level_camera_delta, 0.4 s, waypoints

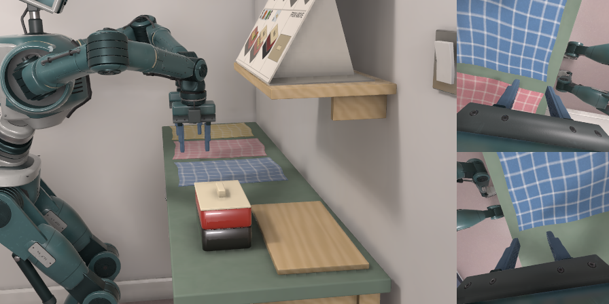R -99 373 1553, -1 100 7, 99 1 11, 55. L -130 379 1786, 0 100 -7, -99 0 -11, 53. Base. Camera 1281, -1 24 97, 100 2 0

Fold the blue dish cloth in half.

R597571513500501499500 L603569511500501500500
